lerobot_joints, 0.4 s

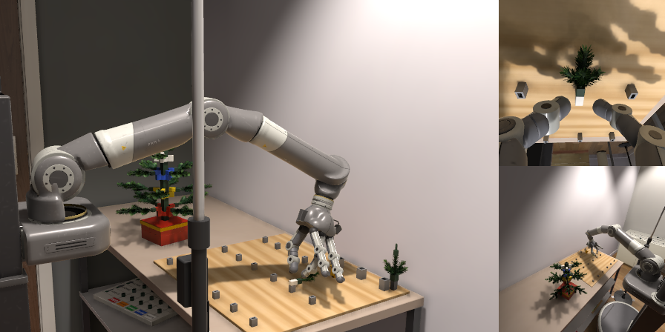R joints 10 66 -3 55 -40 101 45, 654 -173 833, -43 -11 -89, 10 -99 8, 26, tips 0 -26 175, 30 123 159, 0 23 178, -30 125 157. Torso joints 737. Base. Camera -204 -1408 1436, 48 85 -21, 87 -49 1
{"j1.pos": 9.8, "j2.pos": 65.8, "j3.pos": -3.1, "j4.pos": 54.7, "j5.pos": -39.7, "j6.pos": 100.6, "j7.pos": 45.1, "grip.pos": 17, "thumb_x.pos": 0.0, "thumb_y.pos": -25.6, "thumb_z.pos": 175.3, "index_x.pos": 30.3, "index_y.pos": 122.7, "index_z.pos": 158.8, "middle_x.pos": 0.0, "middle_y.pos": 23.5, "middle_z.pos": 178.0, "ring_x.pos": -30.3, "ring_y.pos": 124.7, "ring_z.pos": 156.7, "t1.pos": 737.3, "forward.pos": 0.0, "left.pos": 0.0, "turn_left.pos": 0.0}

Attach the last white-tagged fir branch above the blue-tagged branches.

{"j1.pos": 9.6, "j2.pos": 66.0, "j3.pos": -3.2, "j4.pos": 54.8, "j5.pos": -39.6, "j6.pos": 100.1, "j7.pos": 45.7, "grip.pos": 17, "thumb_x.pos": 0.0, "thumb_y.pos": -25.8, "thumb_z.pos": 175.3, "index_x.pos": 30.3, "index_y.pos": 125.2, "index_z.pos": 156.4, "middle_x.pos": 0.0, "middle_y.pos": 22.9, "middle_z.pos": 177.9, "ring_x.pos": -30.3, "ring_y.pos": 124.8, "ring_z.pos": 156.7, "t1.pos": 737.4, "forward.pos": -0.1, "left.pos": 0.0, "turn_left.pos": 0.0}
